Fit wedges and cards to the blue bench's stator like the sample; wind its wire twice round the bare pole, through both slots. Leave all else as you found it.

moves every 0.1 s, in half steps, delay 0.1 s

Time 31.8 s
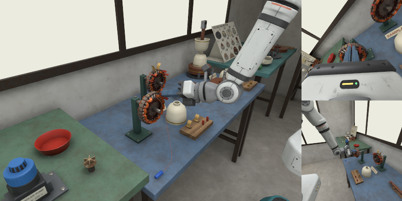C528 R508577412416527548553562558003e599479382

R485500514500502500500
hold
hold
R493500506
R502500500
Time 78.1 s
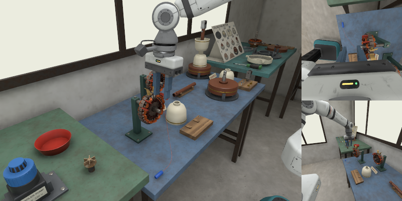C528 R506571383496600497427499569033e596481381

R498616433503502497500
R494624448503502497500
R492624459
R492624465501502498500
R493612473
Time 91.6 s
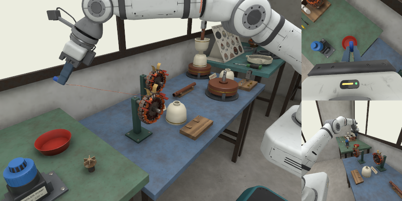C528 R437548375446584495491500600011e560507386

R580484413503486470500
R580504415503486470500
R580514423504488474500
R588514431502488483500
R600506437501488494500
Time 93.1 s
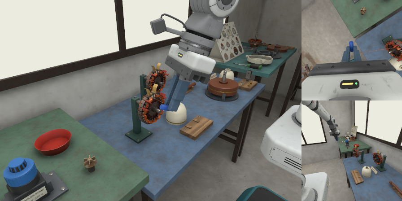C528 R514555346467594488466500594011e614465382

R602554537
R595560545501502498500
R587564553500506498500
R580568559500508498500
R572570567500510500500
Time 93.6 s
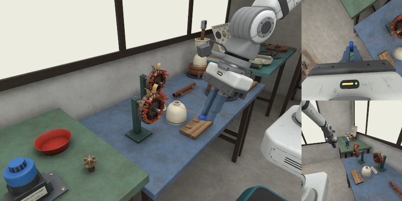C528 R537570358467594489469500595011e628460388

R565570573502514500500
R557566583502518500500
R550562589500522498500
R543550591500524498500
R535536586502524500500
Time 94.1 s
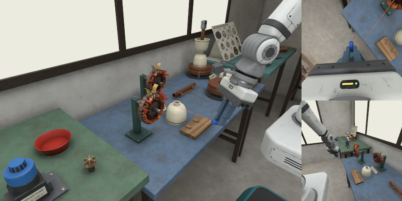C528 R551586378466594494484501599011e630460391

R528522571501520498500
R520514555501516496500
R508506533501510496500
hold
hold
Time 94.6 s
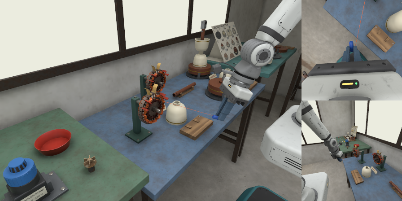C528 R555590390468595499496500600011e630460393

hold
R504486516500506500500
R507472535500512502500
R509454555499518504500
R510444567501520504500
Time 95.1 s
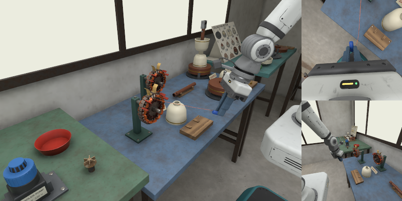C528 R556585396467594501502500600011e637459394

R504430577500524502500
R501422582502526500500
R492420586500526500500
R482422587502526500500
R470428590502524500500
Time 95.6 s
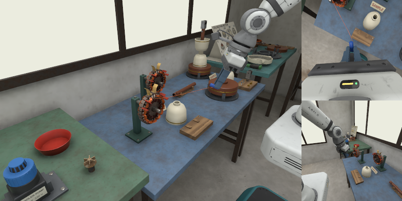C528 R556566416466594507523501597011e650459393

R463434591502522500500
R452442592500520500500
R444448590500518500500
R434456586502516500500
R428468585502514500500
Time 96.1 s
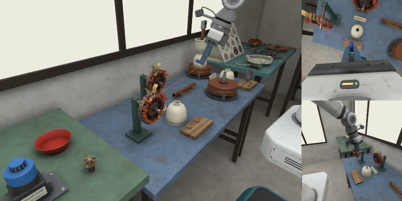C528 R543552438469594513539500592011e640459397

R427490580500510502500
R428510575500508502500
R420512571500506502500
R409506565
R396502554
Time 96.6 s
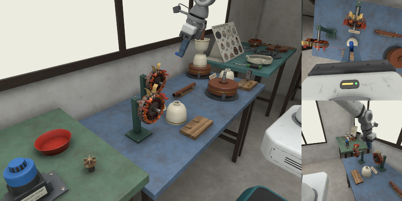C528 R523552456469594515545501589011e619464408

R391502543502498500500
R388502531502496500500
R386506522500494502500
R384512512500494502500
R385520501500492502500
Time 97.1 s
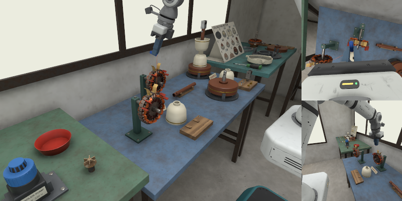C528 R495553464469594514542500591011e595476418

R387526491500490502500
R389532482500490502500
R395540474500490502500
R399550465500490502500
R407556457500488502500
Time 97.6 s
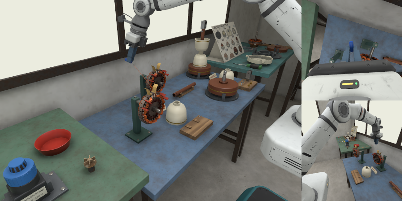C528 R468562459468594512534500594011e574495420

R414560449500488502500
R424564442500488500500
R433568436500488500500
R439568426500488502500
R445562419500488502500
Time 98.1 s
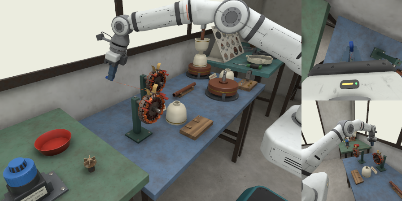C528 R450579444467594508524500597011e559515416

R455548416500488502500
R465536422500488500500
R474524434500490502500
R481514449500492502500
R489506470
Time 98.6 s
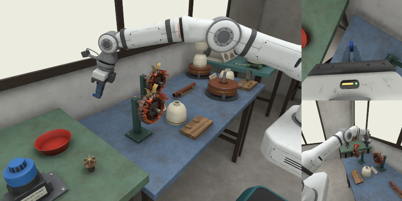C528 R441587426466594506516499599011e553524408

hold
hold
hold
hold
R498486484500498502500
R495470464499494504500
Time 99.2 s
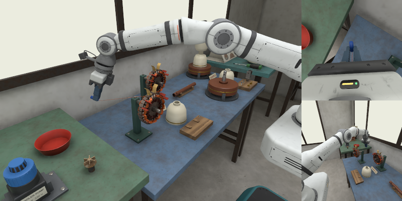C528 R441588424466594506515500599011e553525408

R492450442499492504500
R494442434501490504500
R498428424501490504500
R507420418500488502500
R518420413500488498500
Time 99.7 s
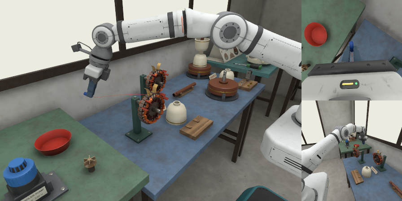C528 R440574409462592503508500600011e555517400

R530428410499488494500
R544436409498488492500
R554442411501486494500
R563454413501486496500
R571464413500486498500
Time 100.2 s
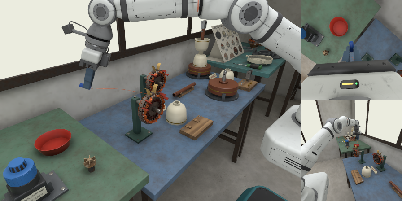C528 R449557387465594499496500600011e564501390

R575486418500488500500
R579504425500488500500
R586512432500488500500
R599504441500488498500
R608500453500490498500
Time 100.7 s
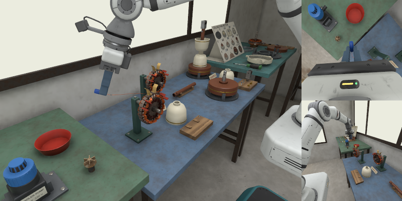C528 R469556368465594496486499599011e582482384

R613502466500490498500
R616510478500492498500
R617516490500494498500
R616526503
R613532516
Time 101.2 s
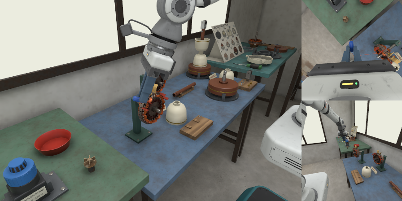C528 R498558362466594493479500598011e604468385

R606542528
R600552538500504500500
R590562548500506500500
R582566556500510500500
R570566567500512498500
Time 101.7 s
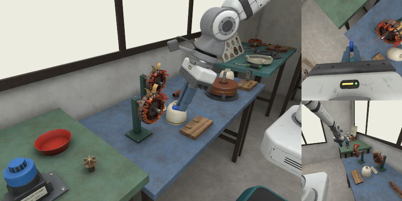C528 R522570370466594494481500598011e619463389

R559566574500516498500
R548554579500518498500
R539542577502520500500
R529526567502518500500
R521516551502514500500
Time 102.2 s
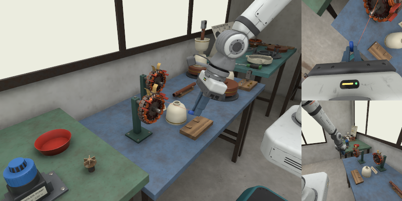C528 R535584389465594498496500600011e620462393

R511508528
R505502511
hold
hold
hold
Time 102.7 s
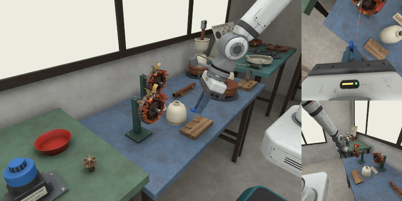C528 R537585394466594500500500600011e620462394

R502502518500506500500
R506508540500510500500
R505520563499516506500
R497532573501518512500
R482548577503520522500
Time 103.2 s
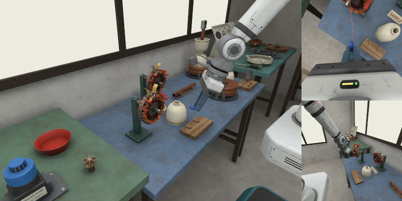C528 R538589405462593503510500600011e618463397

R466562572505518530500
R448574550507510535500
R436578526507502537500
R430576490506494534500
R432568465505490530500
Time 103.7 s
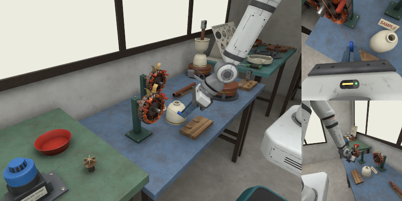C528 R525607414439579510516500599011e594474403

R437554453503488522500
R445542454501490514500
R456530463500490508500
R469520473
R482510486500496502500
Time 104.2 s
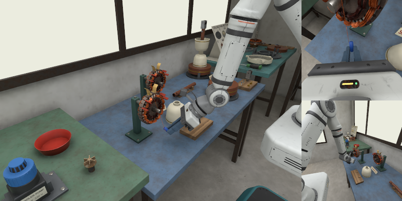C528 R512617405430571506508500600011e578485400

R494504493
hold
hold
R500500500500500500523
hold
hold
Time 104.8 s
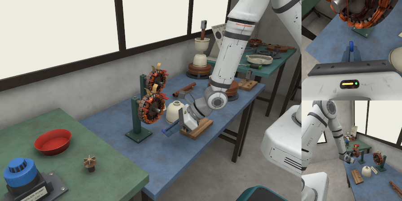C528 R512617404429570506508500600013e578486399

hold
hold
hold
R502496500
R514484499
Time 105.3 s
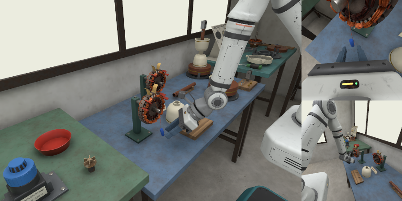C528 R512617404429571506508500600034e578486399

R530466497
R546448495
R556436495
R563430495
R563430495
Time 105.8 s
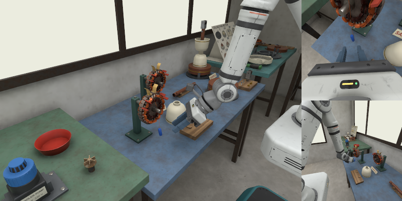C528 R521606403429570506508500600034e593474398

R550442496
R536458497
R518478500
hold
R500500500
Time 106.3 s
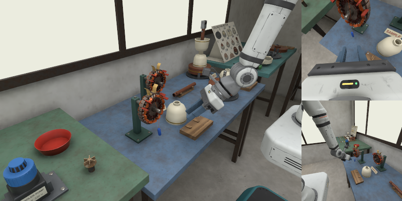C528 R531595403429570506508500600034e606467397

hold
hold
hold
hold
hold
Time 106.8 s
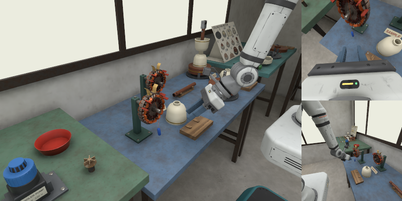C528 R531595403429571506508500600034e606467397

hold
hold
hold
hold
hold
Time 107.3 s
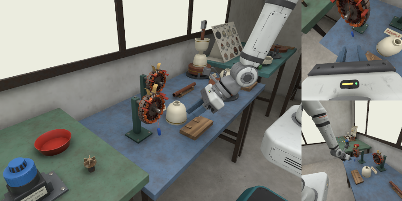C528 R531595403429570506508500600034e606467397

done
